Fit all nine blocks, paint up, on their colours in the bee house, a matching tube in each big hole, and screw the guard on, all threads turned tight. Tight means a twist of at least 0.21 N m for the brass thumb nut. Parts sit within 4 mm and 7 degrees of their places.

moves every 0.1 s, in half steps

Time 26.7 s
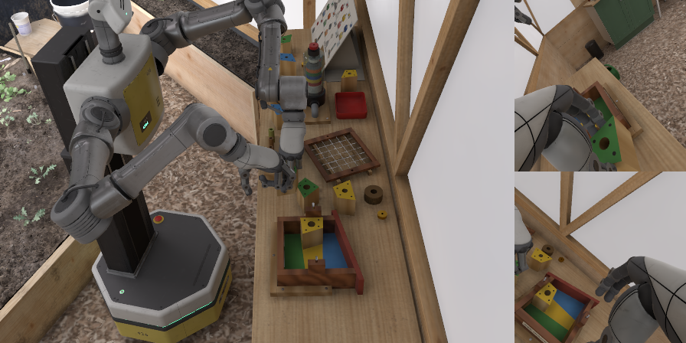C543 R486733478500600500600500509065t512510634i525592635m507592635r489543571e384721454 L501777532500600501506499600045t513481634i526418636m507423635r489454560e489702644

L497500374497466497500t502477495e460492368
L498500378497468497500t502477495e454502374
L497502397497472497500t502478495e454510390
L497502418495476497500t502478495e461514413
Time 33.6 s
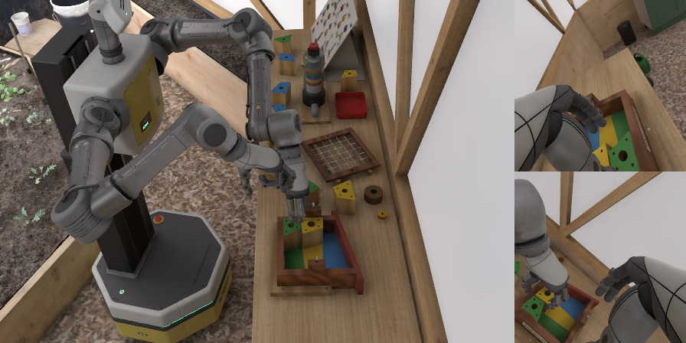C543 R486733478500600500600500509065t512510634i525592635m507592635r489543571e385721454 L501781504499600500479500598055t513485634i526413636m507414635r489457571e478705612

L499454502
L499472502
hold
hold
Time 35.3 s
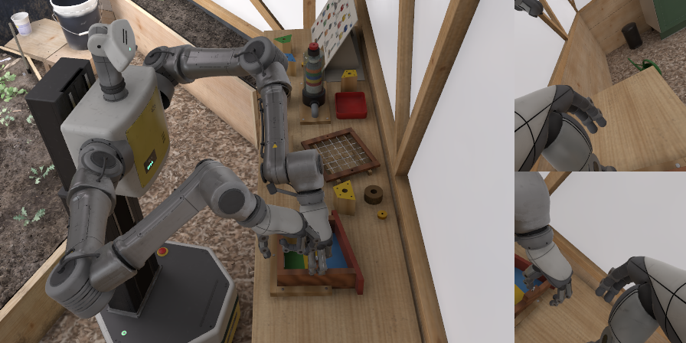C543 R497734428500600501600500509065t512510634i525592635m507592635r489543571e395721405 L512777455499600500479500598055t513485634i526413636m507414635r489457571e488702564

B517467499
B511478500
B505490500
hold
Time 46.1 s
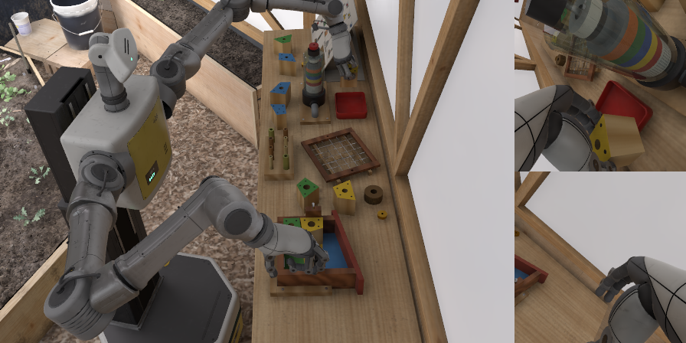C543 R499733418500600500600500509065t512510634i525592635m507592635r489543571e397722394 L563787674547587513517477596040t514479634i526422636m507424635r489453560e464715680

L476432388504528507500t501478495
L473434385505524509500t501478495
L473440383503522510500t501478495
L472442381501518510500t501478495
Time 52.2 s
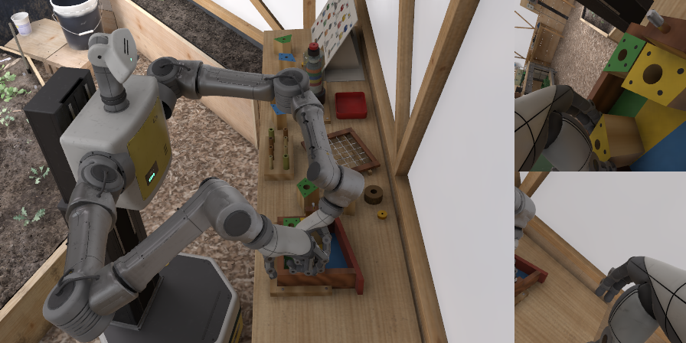C543 R499733418500600500600500509065t512510634i525592635m507592635r489543571e397721394 L514801475509589455599489499040t514480634i526422636m507424635r489453560e506734574

Lt500501500i501500500m501500500
Li500499500m500499500
Li500499500m500499500
Lt500500499i500499500
L499498502t500502500i500498500m500498500
Lt499504500i500494500m500494500r500501502
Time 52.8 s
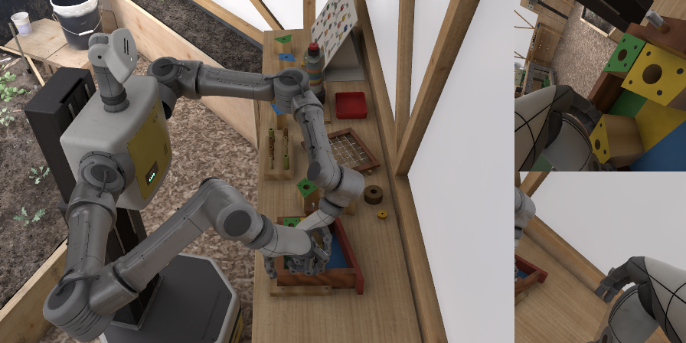C543 R499733418500600500600500509065t512510634i525592635m507592635r489543571e397721394 L514801475509589455599489499045t513482634i526420636m507422636r489453560e506734574

Li500495500m500494500r500501505
Lt500501500r500501506
L499496502t500499500i499500500r500501506
L499478502t500498500m499499500r500501505
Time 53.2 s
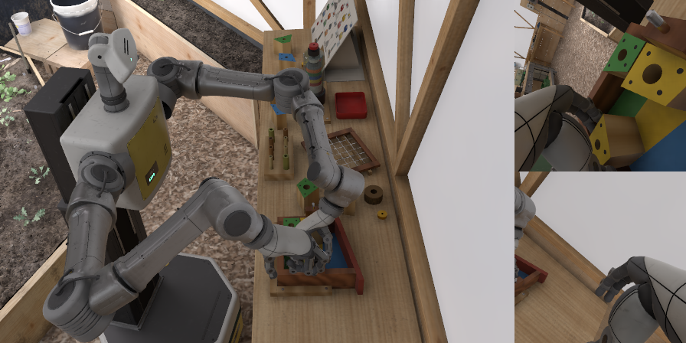C543 R499733418500600500600500509065t512510634i525592635m507592635r489543571e397721394 L514801475509589455599489499053t513485634i526415636m507416636r489455567e506734574

L499456502r500502504
L499444502r500501503
L497448503502502499500e495472491
L497464503e494478493
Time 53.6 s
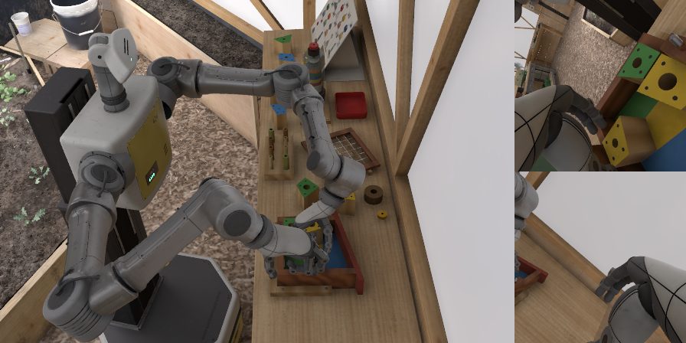C543 R499733418500600500600500509065t512510634i525592635m507592635r489543571e397721394 L514793475510589455599489499052t513483634i525416636m507415636r489457571e506728575

L499484502500500500500
hold
hold
hold
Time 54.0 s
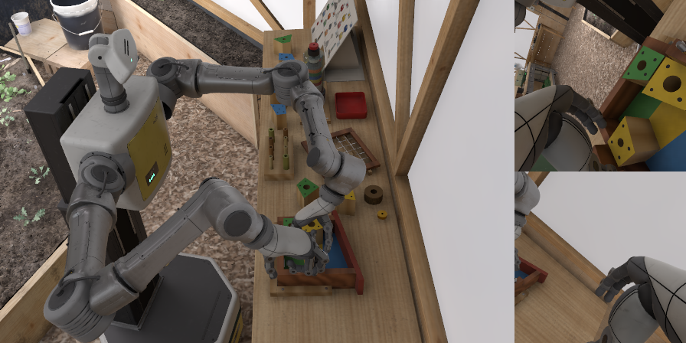C543 R499733418500600500600500509065t512510634i525592635m507592635r489543571e397721394 L514790475509589455599489499052t513483634i525416636m507415636r489456571e505727575

Le501528498
Le502550501
Re506504500 L497500503e502568499
Le498574494
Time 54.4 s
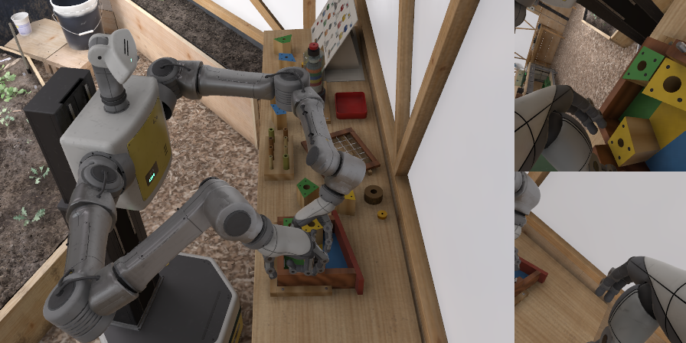C543 R499733418500600500600500509065t512510634i525592635m507592635r489543571e397721394 L514790475509589455599489499052t513483634i525416636m507415636r489456571e506735576

Lt500501500i500499500m500499500e495570495
L501488504501496502500t499504500i500495500m500496500e495544495
L502476508501492504500t499507500i500492500m500493500
L505476517500480508500t498510500i500490500m500490500
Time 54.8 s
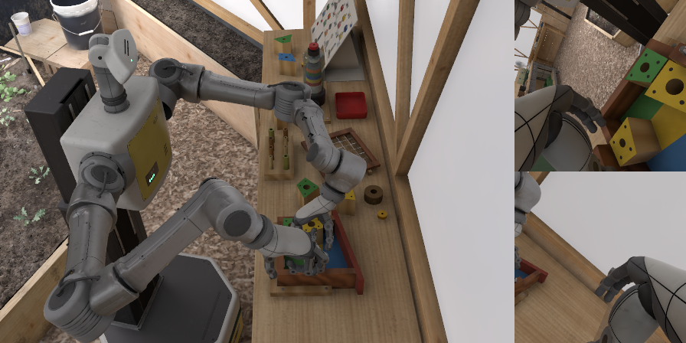C543 R499733418500600500600500509065t512510634i525592635m507592635r489543571e397722394 L514788476509589456600490501059t512487634i525411636m507411636r489456571e506744576

L510488526500468515500t499508500i500492500m500492500
L515498537500454523500t499505500
L519500544500442529500e511518576
L523502550501436531500
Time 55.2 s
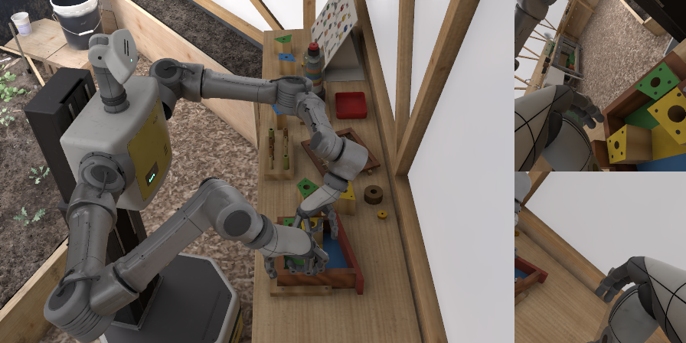C543 R499733418500600501600500509065t512510634i525592635m507592635r489543571e397722394 L517786482509591460595505532075t511495634i525403636m507404636r489456571e508747589

L523502552502434530500
L521502550502432530500
L523502550502432529500
L523502550502432529500e494490587
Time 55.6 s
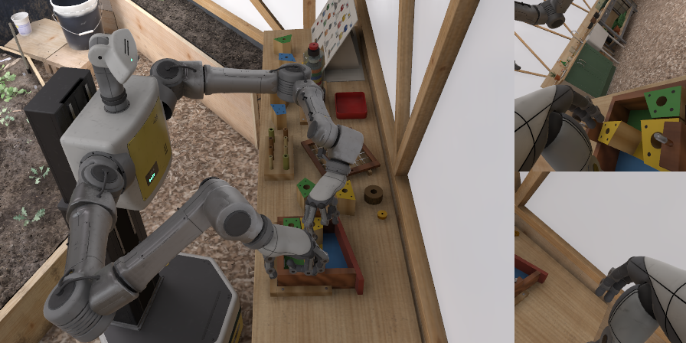C543 R499733418500600501600500509065t512510634i525592635m507592635r489543571e397722394 L522787492508594466565521573075t511495634i525403636m507403636r489456571e508749608

L523502550503430526500
L519502551505430524500
L515502552505430524500
L510502551505430524500
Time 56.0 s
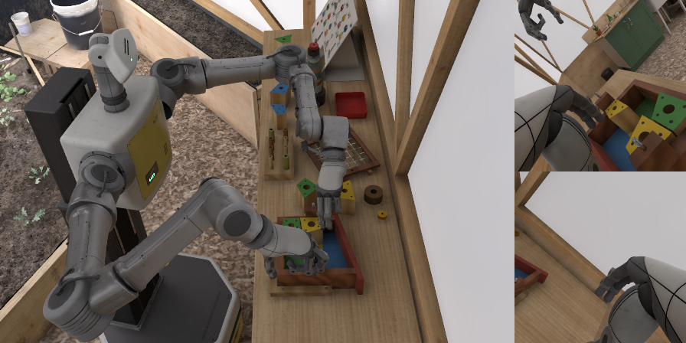C543 R499733418500600501600500509065t512510634i525592635m507592635r489543571e397721394 L527788503506596473518526595075t511495634i525403636m507403636r489456571e506743625

L506502548504428522500
L499502548504428520500
L497502549505428517500
L493502548505428517500
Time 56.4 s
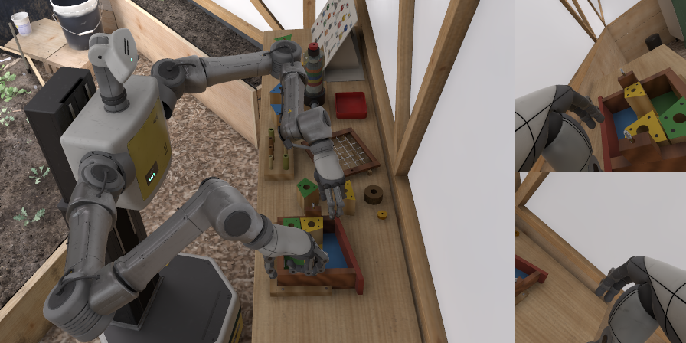C543 R499733418500600501600500509065t512510634i525592635m507592635r489543571e397721394 L527789513504598479465521591075t511495634i525403636m507403636r489456571e502747635

L489502549504426515500
L485502548506426515500
L481502549508426512500
L478504548510426512500
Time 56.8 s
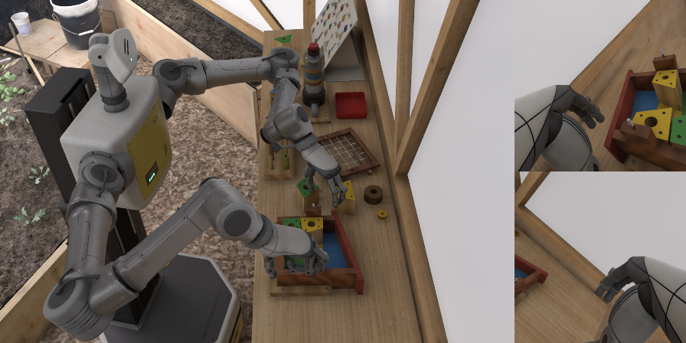C543 R499733418500600500600500509065t512510634i525592635m507592635r489543571e397721394 L524790523503599484422512561075t511495634i525403636m507403636r489456571e501754636

L476502548510426512500
L474502549510426512500e516488460
L473502549511426509500e518482455
L474502549511426509500e520466453
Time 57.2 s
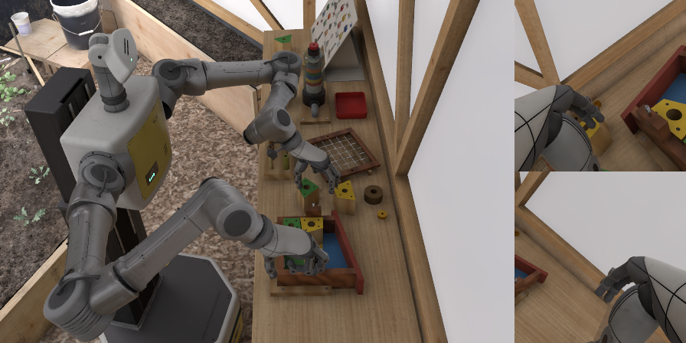C543 R499733418500600500600500509065t512510634i525592635m507592635r489543571e397722394 L519791533502599490401503513075t511495634i525403636m507403636r489456571e503754630

L474502547512426507500e522446454
L476502546512432507500e520428453
L479502541512438505500e516436460
L485500534509452504500e510448470
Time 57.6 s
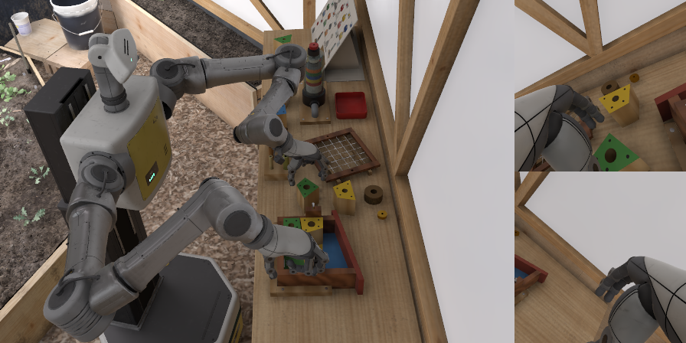C543 R499733418500600500600500509065t512510634i525592635m507592635r489543571e397722394 L514791543501600496406500465075t511495634i525403636m507403636r489456571e507742623

L488498524507466502500e507456475
L494498514505482503500e506468486
hold
L499498502502498501500
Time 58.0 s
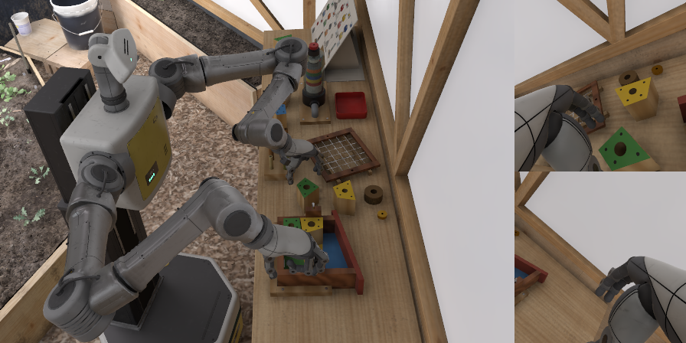C543 R499733418500600500600500509065t512510634i525592635m507592635r489543571e397722394 L513792546500600499413500451075t511495634i525403636m507403636r489456571e507736620

hold
hold
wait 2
L497500503
L496500501
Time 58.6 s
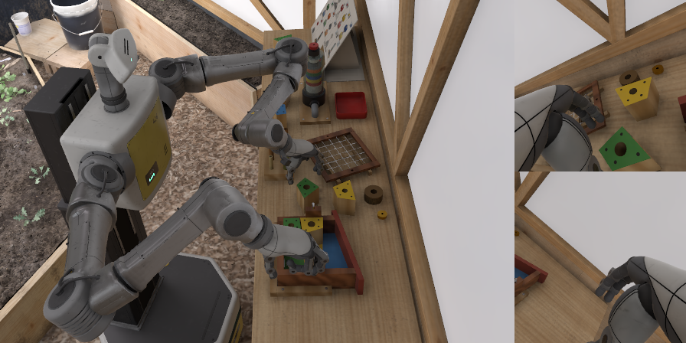C543 R499733418500600500600500509065t512510634i525592635m507592635r489543571e397721394 L513791546500600500413500450075t511495634i525403636m507403636r489456571e508736619

hold
hold
hold
L507520496e502498493
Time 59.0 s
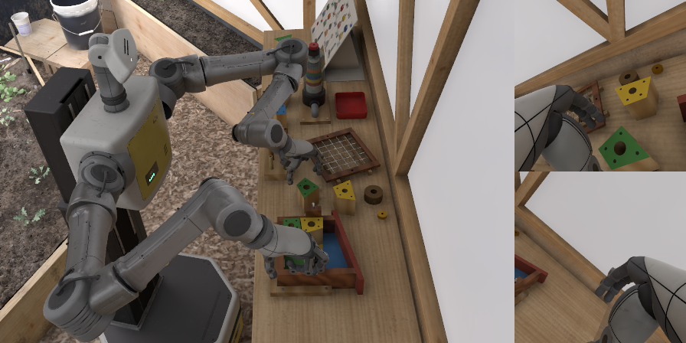C543 R499733418500600500600500509065t512510634i525592635m507592635r489543571e397721394 L513792545500600500413500450075t511495634i525403636m507403636r489456571e508736619

L512540490e501490483
L510546491e504488486
L503536497e504486491
L501520502e500492494
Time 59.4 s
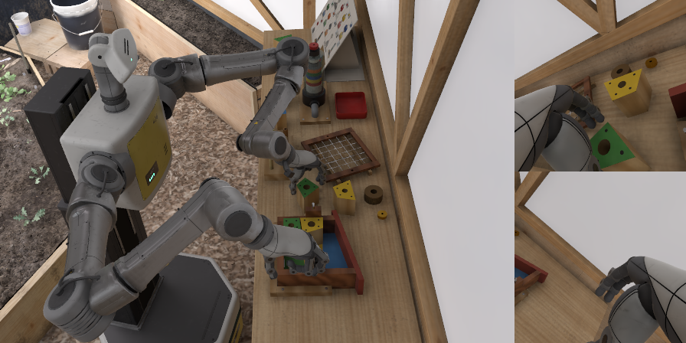C543 R499733418500600500600500509065t512510634i525592635m507592635r489543571e397721394 L515801543500600500413500450075t511495634i525403636m507403636r489456571e508734616

Le501496498
Re506504500
hold
hold
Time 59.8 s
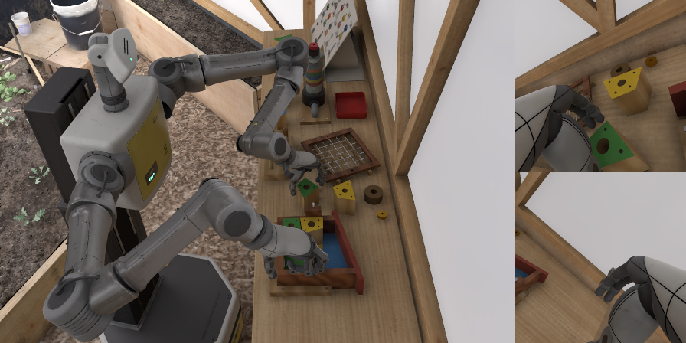C543 R499733418500600500600500509065t512510634i525592635m507592635r489543571e397722394 L515801544500600500413500450075t511495634i525403636m507403636r489456571e508734616

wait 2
Lt501496500i500502500m500503500
Lt501495500i500503500m500505500
Lt501495500i500503500m500505500
Lt501496500i500503500m500505500
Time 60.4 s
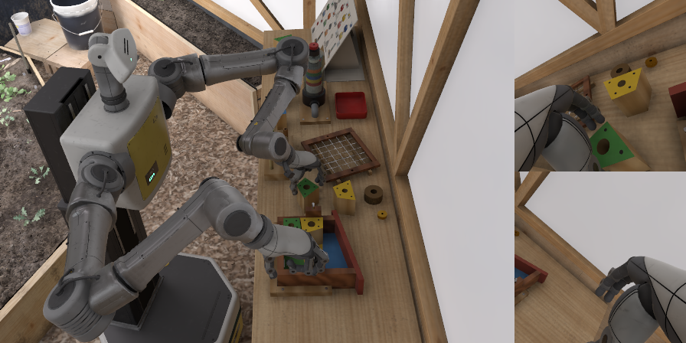C543 R499733418500600500600500509065t512510634i525592635m507592635r489543571e397721394 L515801544500600500413500450067t512490634i525406636m507408636r489456571e508733616

Lt501496500i500503500m500505500
Lt501496500i500503500m500505500
Lt501496500i500504500m500505500
Lt501496500i500504500m500505500
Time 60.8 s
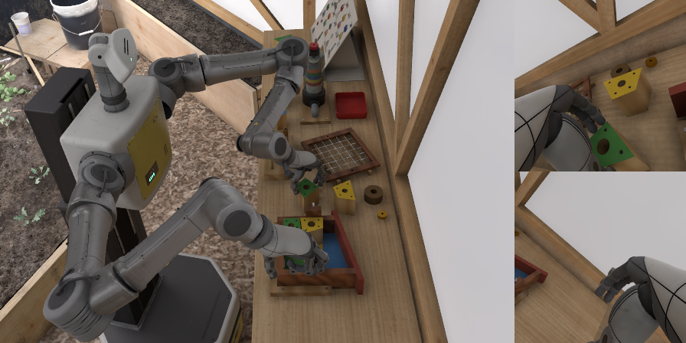C543 R499733418500600500600500509065t512510634i525592635m507592635r489543571e397721394 L515801544500600500413500450059t513486634i525409636m506413636r489456571e508733616

Lt501496500i500504500m500506500
Lt501496500i500504500m500506500
Lt501496500i500505500m500506500
Lt500501500i500505499m500500499
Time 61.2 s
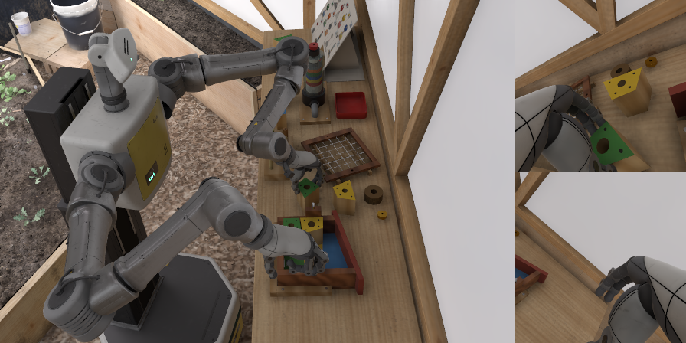C543 R499733418500600500600500509065t512510634i525592635m507592635r489543571e397721394 L515801544500600500413500450050t513483634i525415636m506419636r489456571e508733616

Li500501499
Lt501491499i500503499m500505498r500500499
Lt501482497i500506499m500509498r500500497
Lt502477496i499511499m500512497
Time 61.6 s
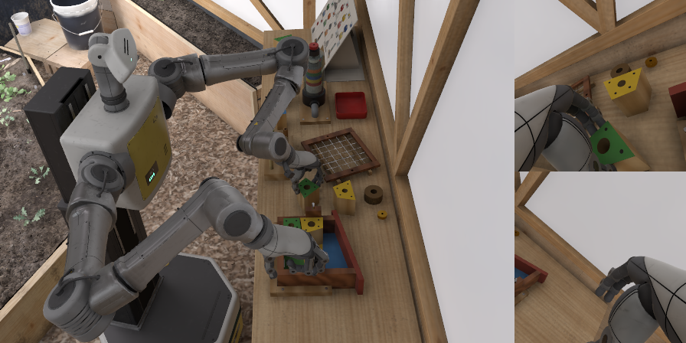C543 R499733418500600500600500509065t512510634i525592635m507592635r489543571e397721394 L515801544500600500413500450048t513482634i525416635m507420635r489456570e508733616

Lt501479496r500500497
Lt501479496i499511499m500512497r500500497
Lt501478496r500500497
Lt501478496r500500497
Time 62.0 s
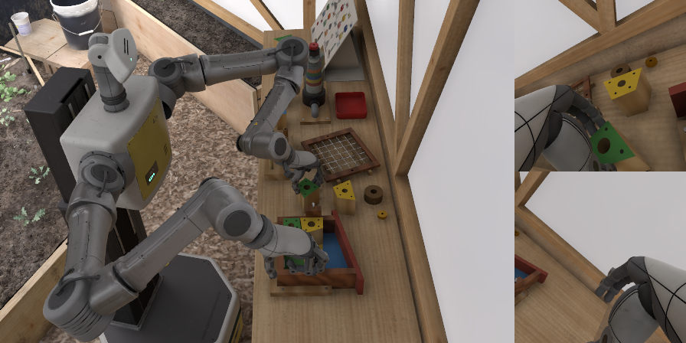C543 R499733418500600500600500509065t512510634i525592635m507592635r489543571e397721394 L515801544500600500413500450046t513482634i525417635m507421635r489456566e508733616

Lt501478496r500499497
L499488502t501478496r500499497e499482498
L499464502t501478496r500499497e497448497
L498434501t501478496e493406496
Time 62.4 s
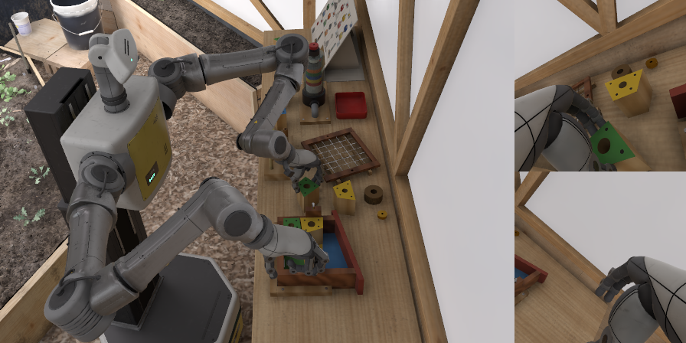C543 R499733418500600500600500509065t512510634i525592635m507592635r489543571e397722394 L515798544500600500413500450046t513482634i526418635m507421635r489455562e508729616

L498410501t501478496r500499498e483374492
L493402498500504500500t501478496e476376496
L490406493500512500500t501478496r500498499e476410503
L482428480500524500500t501478496e484448502
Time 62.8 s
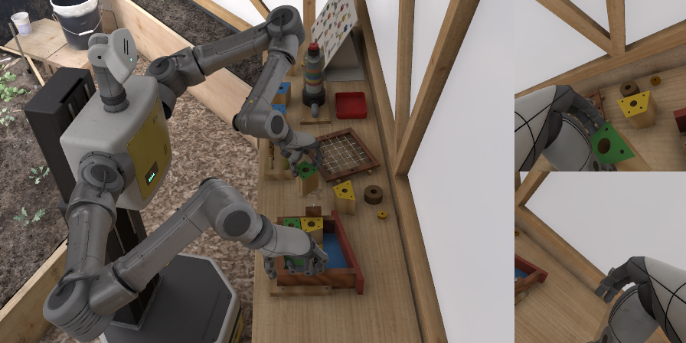C543 R499733418500600500600500509065t512510634i525592635m507592635r489543571e397722394 L514780542500600500411500454046t513482634i526418635m507421635r489454560e504706615

L472456468501538502500t501478496
L460480455500552500500t501478496
L451494443500566500500t501478496
L446502436500572500500t501478496
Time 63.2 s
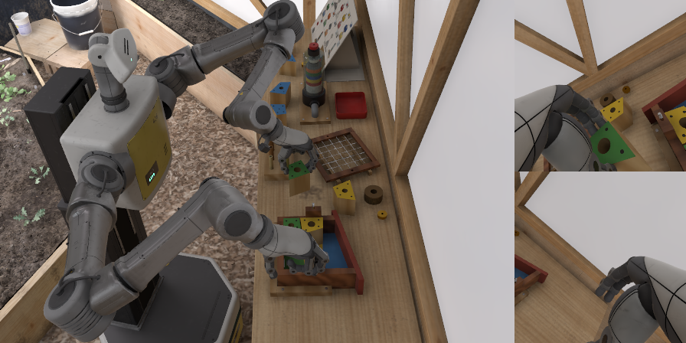C543 R499733418500600500600500509065t512510634i525592635m507592635r489543571e397722394 L507774533500600500401500487046t513482634i526418635m507421635r489453560e503703614

L448504434498576501500t501478496
L454504432498576501500t501478496
L460502432498576501500t501478496
L469504430498576501500t501478496
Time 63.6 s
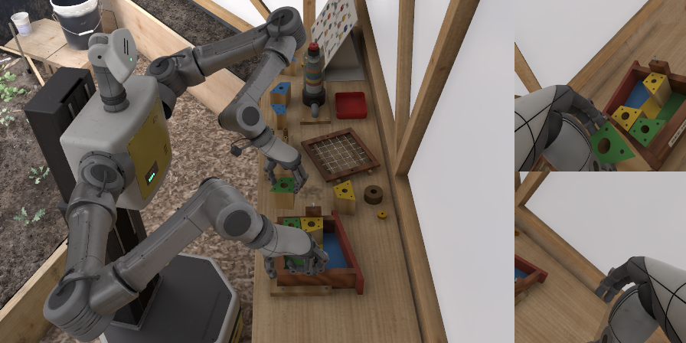C543 R499733418500600500600500509065t512510634i525592635m507592635r489543571e397721394 L497775519500600501409500540046t513482634i526418635m507421635r489453560e505707611

L477504426496576501500t501478496
L486504423497576503500t501478496
L496502422496576501500t501478496
L505502422496576501500t501478496
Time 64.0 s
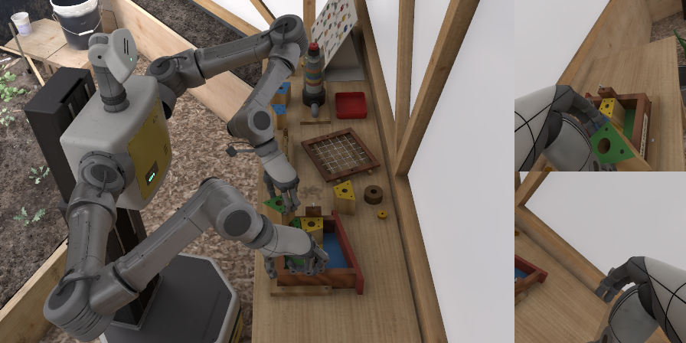C543 R499733418500600500600500509065t512510634i525592635m507592635r489543571e397721394 L494776502500600501443499582046t513482634i526418635m507421635r489453560e506712608

L512504420498576501500t501478496
L517504420498574501500t501478496e499490444
L521504421496572501500t501478496e496488435
L519500428496564501500t501478496e497502432
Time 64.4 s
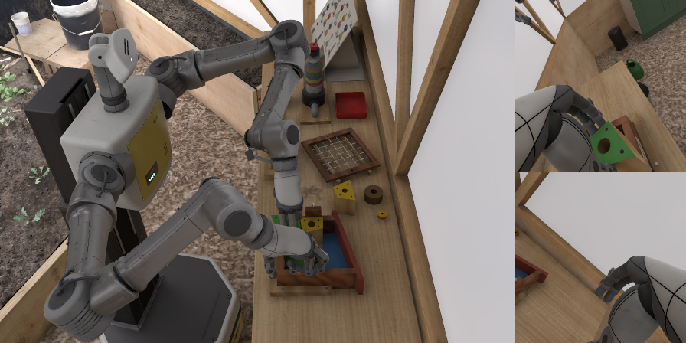C543 R499733418500600500600500509065t512510634i525592635m507592635r489543571e397722394 L497778486500600501493499600046t513482634i526418635m507421635r489453560e506710597

L516498441496552501500t501478496
L509502460498536501500t501478496
L504510478498522499500t501478496
L500512492498510499500t501478496
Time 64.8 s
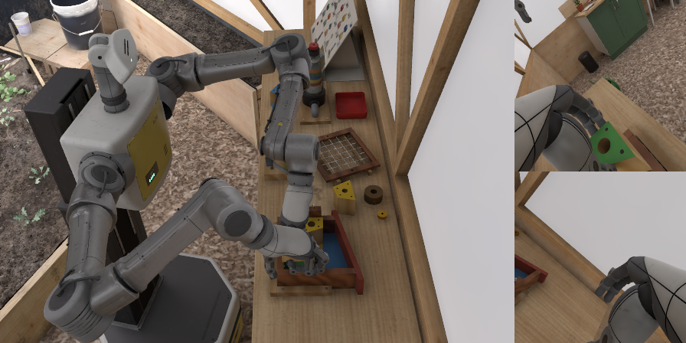C543 R499733418500600500600500509065t512510634i525592635m507592635r489543571e397722394 L500779476499600500522500598046t513482634i526418635m507421635r489453560e506714587

Lt501478496
Lt501478496
Lt501478496
Lt501478496
L501498502t501478496
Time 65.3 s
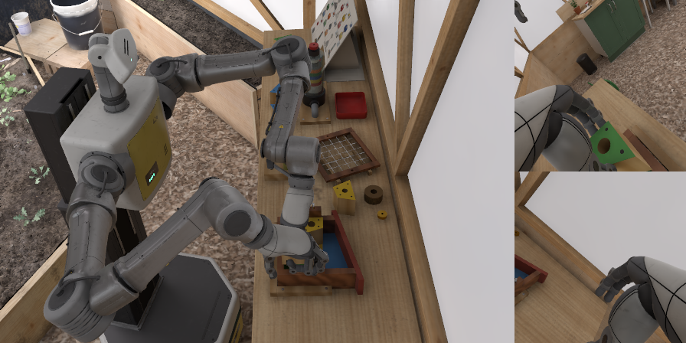C543 R499733418500600500600500509065t512510634i525592635m507592635r489543571e397722394 L500780475499600500523501597046t513482634i526418635m507421635r489453560e506715587

L504500499t501478496
L504506499498500501500t501478496
L501514502t501478496
L499516504t501478496
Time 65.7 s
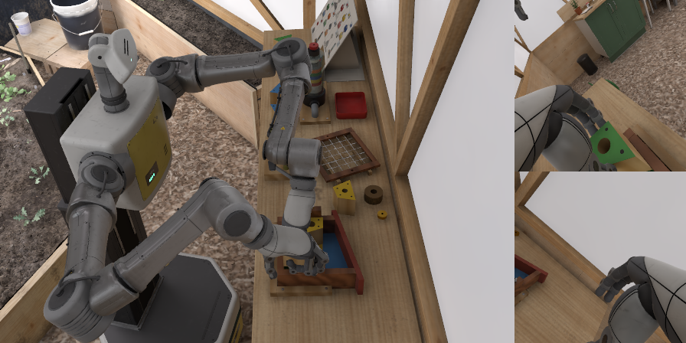C543 R499733418500600500600500509065t512510634i525592635m507592635r489543571e397722394 L501781475499600499523501597046t513482634i526418635m507421635r489453560e507717586

L501510504t501478496
Lt501478496
L499502502t501478496
L497504503t501478496
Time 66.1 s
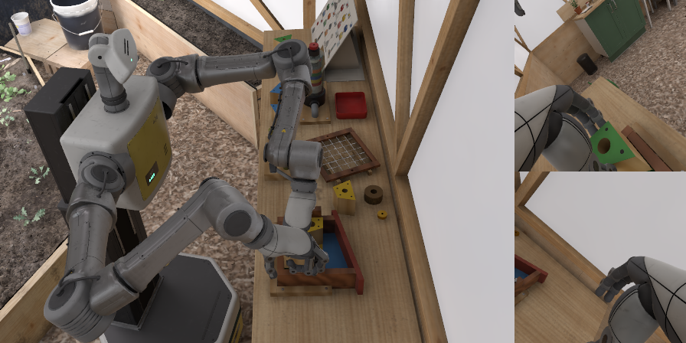C543 R499733418500600500600500509065t512510634i525592635m507592635r489543571e397722394 L501783475499600499523501597046t513482634i526418635m507421635r489453560e507718587

L499506502t501478496
L499506502t501478496
L499508502t501478496
L497506503t501478496
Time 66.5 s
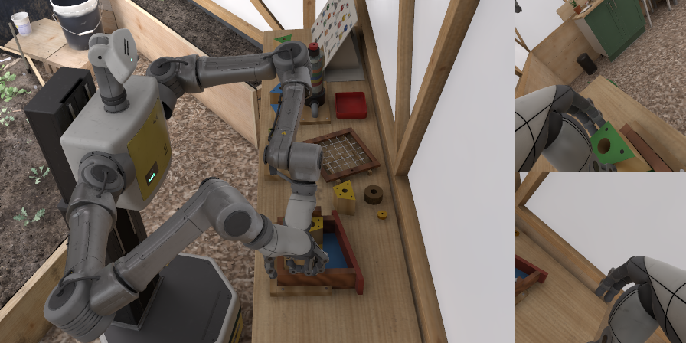C543 R499733418500600500600500509065t512510634i525592635m507592635r489543571e397722394 L501785475499600499523501597046t513482634i526418635m507421635r489453560e507719586

Lt501478496
Lt501478496
Lt501478496
Lt501478496
L499508502t501478496
L499524502t501478496e500510494
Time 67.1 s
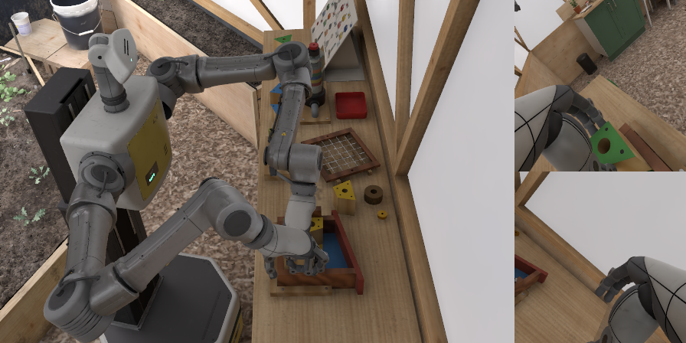C543 R499733418500600500600500509065t512510634i525592635m507592635r489543571e397722394 L501786475499600499523501597046t513482634i526418635m507421635r489453560e507720586

L499538502t501478496
L496544501t501478496
L496542501t501478496
L497532503t501478496
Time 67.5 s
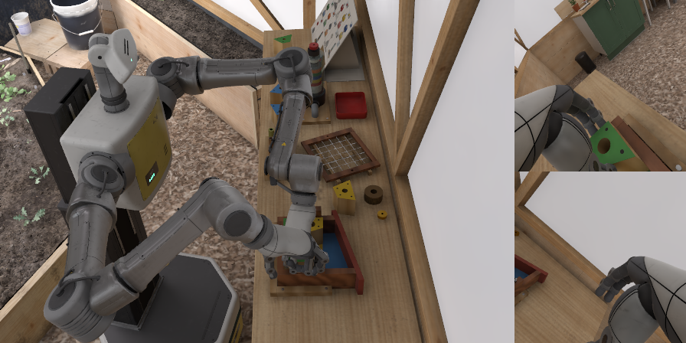C543 R499733418500600500600500509065t512510634i525592635m507592635r489543571e397722394 L501795475499600499523501597046t513482634i526418635m507421635r489453560e508724585

L497518503t502478496
L497506503t502478496
Lt502478496
Lt502478496
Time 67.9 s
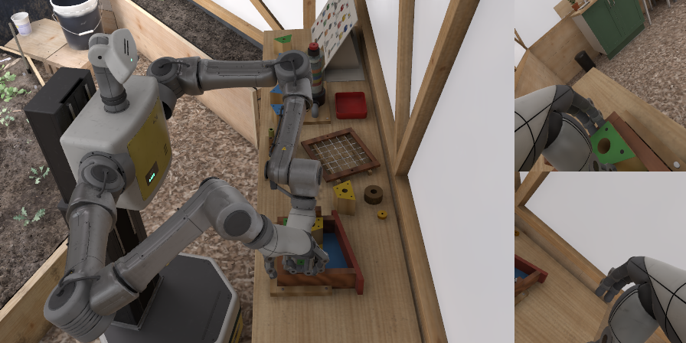C543 R499733418500600500600500509065t512510634i525592635m507592635r489543571e397722394 L501798475499600499523501597046t513482634i526418635m507421635r489453560e508726585

Lt502478496
Lt501489499i500505500m499506499
Lt500501500i500501500m500501500
Li500499500m500499500
hold
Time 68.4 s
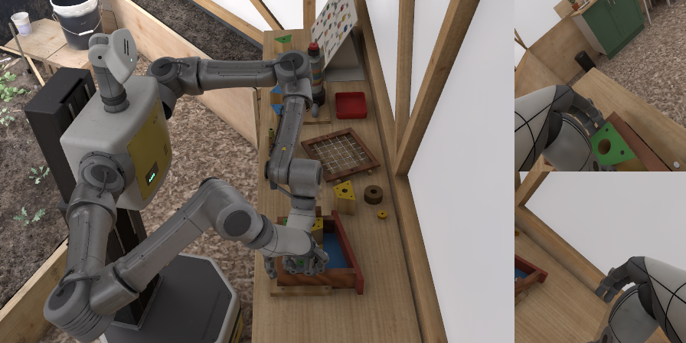C543 R499733418500600500600500509065t512510634i525592635m507592635r489543571e397722394 L501798475499600499523501597049t513484634i526417636m507421635r489453560e508726585

Lt500499500i500499500m500499500
Lt500501500i500499500m500499500
Lt499504500i500495500m500495500
Lm500493500r500502505
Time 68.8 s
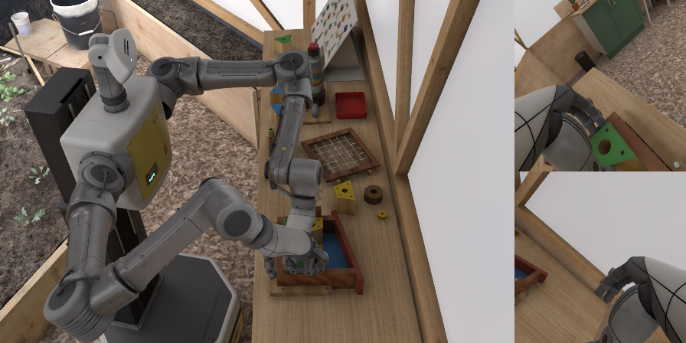C543 R499733418500600500600500509065t512510634i525592635m507592635r489543571e397722394 L501798475499600499523501597053t513486634i526415636m507418635r489453560e508726585

Lt500502500i500497500m500494500
Lt500499500r500501506
L499486502r500501506
L499462502r500501505
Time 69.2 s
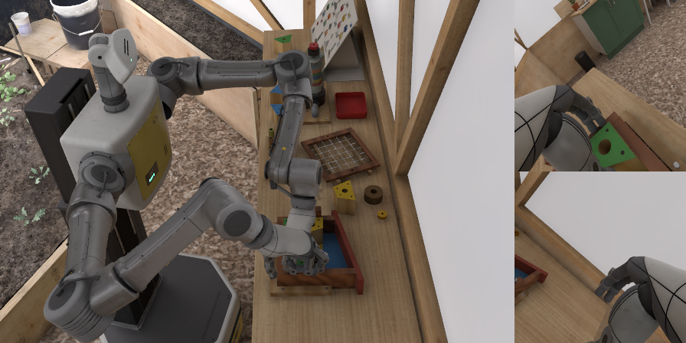C543 R499733418500600500600500509065t512510634i525592635m507592635r489543571e397722394 L501797475499600499523501597059t512487634i526412636m507412635r489455567e508726585

L499446502r500501504
L499446502r500501502e496468499
L499460502e496478495
L498478501
